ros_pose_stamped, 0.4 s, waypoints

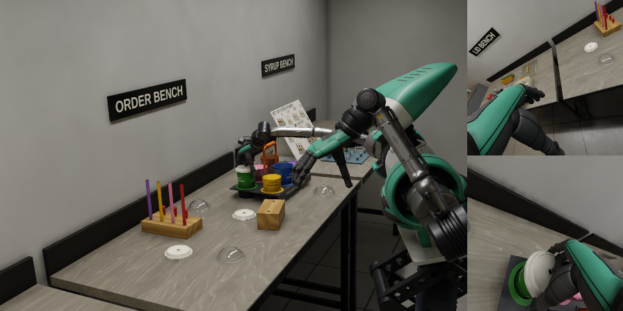R 633 -557 113, 3 -2 -100, 70 -71 3, 73, tips 15 -13 123, 15 106 123, 6 44 74, -10 40 66, -21 39 60. L 337 389 367, 0 0 -100, -100 0 0, 96, tips 15 12 123, 21 -106 124, 4 -106 125, -13 -107 122, -28 -104 102. Base. Camera 378 1559 751, 14 -96 -26, -99 -13 -5
right_pose: {position: {x: 0.6333, y: -0.5566, z: 0.1127}, orientation: {x: 0.925, y: 0.380, z: 0.009, w: 0.014}}
right_gripper: {position: 0.0733}
right_thumb: {thumb_x: 0.0150, thumb_y: -0.0135, thumb_z: 0.1226}
right_index: {index_x: 0.0150, index_y: 0.1055, index_z: 0.1235}
right_middle: {middle_x: 0.0061, middle_y: 0.0441, middle_z: 0.0740}
right_ring: {ring_x: -0.0097, ring_y: 0.0405, ring_z: 0.0657}
right_little: {little_x: -0.0210, little_y: 0.0387, little_z: 0.0597}
left_pose: {position: {x: 0.3372, y: 0.3886, z: 0.3667}, orientation: {x: 0.707, y: -0.707, z: 0.003, w: 0.000}}
left_gripper: {position: 0.0960}
left_thumb: {thumb_x: 0.0151, thumb_y: 0.0120, thumb_z: 0.1231}
left_index: {index_x: 0.0211, index_y: -0.1057, index_z: 0.1242}
left_middle: {middle_x: 0.0040, middle_y: -0.1062, middle_z: 0.1253}
left_ring: {ring_x: -0.0126, ring_y: -0.1069, ring_z: 0.1215}
left_little: {little_x: -0.0281, little_y: -0.1044, little_z: 0.1022}
base: {forward: 0.0000, left: 0.0000, turn_left: 0.000}

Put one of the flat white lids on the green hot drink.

right_pose: {position: {x: 0.6370, y: -0.5591, z: 0.1082}, orientation: {x: 0.925, y: 0.380, z: 0.009, w: 0.012}}
right_gripper: {position: 0.0583}
right_thumb: {thumb_x: 0.0150, thumb_y: -0.0065, thumb_z: 0.1244}
right_index: {index_x: 0.0150, index_y: 0.1022, index_z: 0.1244}
right_middle: {middle_x: 0.0060, middle_y: 0.0437, middle_z: 0.0748}
right_ring: {ring_x: -0.0097, ring_y: 0.0406, ring_z: 0.0657}
right_little: {little_x: -0.0207, little_y: 0.0387, little_z: 0.0597}
left_pose: {position: {x: 0.3412, y: 0.3856, z: 0.3668}, orientation: {x: 0.707, y: -0.707, z: 0.000, w: 0.001}}
base: {forward: 0.0000, left: 0.0001, turn_left: 0.001}
